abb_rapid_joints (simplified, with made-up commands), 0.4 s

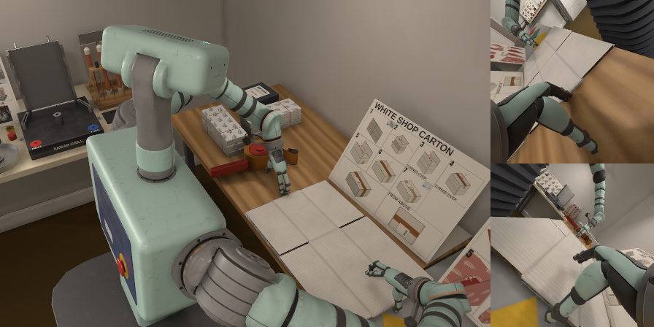R joints 51 51 -64 67 -62 67 65, 494 -191 37, 0 32 -95, -1 95 32, 81, tips 13 -16 100, 17 92 103, 3 95 102. L joints 76 60 -107 71 -49 52 71, 491 302 23, 0 14 -99, 0 99 14, 81, tips 13 10 103, 18 -89 104, 3 -90 105. Torso joints 276. Base. Camera -132 -599 997, 38 67 -64, 87 -49 0
T_ROB_R: MoveAbsJ [51.3,51.1,-64.1,66.9,-62.2,67.3,64.9], v10, fine, tool0;
T_ROB_R: g_MoveTo 80.6;
T_ROB_R: Set_thumb [13.2,-16.2,99.6];
T_ROB_R: Set_index [17.5,92.0,103.0];
T_ROB_R: Set_middle [3.5,95.3,102.2];
T_ROB_L: MoveAbsJ [76.0,60.0,-107.3,71.3,-49.4,51.9,70.6], v10, fine, tool0;
T_ROB_L: g_MoveTo 80.6;
T_ROB_L: Set_thumb [12.7,10.2,103.2];
T_ROB_L: Set_index [17.7,-89.1,104.2];
T_ROB_L: Set_middle [3.4,-89.9,105.2];
Set_torso [275.8];
Set_base [0.0,0.0,0.0];

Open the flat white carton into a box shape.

T_ROB_R: MoveAbsJ [51.2,50.9,-64.1,66.4,-62.3,67.3,64.5], v10, fine, tool0;
T_ROB_R: Set_thumb [13.2,-16.3,99.5];
T_ROB_R: Set_index [18.0,95.1,100.6];
T_ROB_R: Set_middle [3.4,95.6,101.8];
T_ROB_L: MoveAbsJ [75.7,59.7,-107.3,71.0,-49.4,51.7,70.5], v10, fine, tool0;
T_ROB_L: Set_index [17.7,-90.0,104.0];
T_ROB_L: Set_middle [3.4,-89.3,104.9];
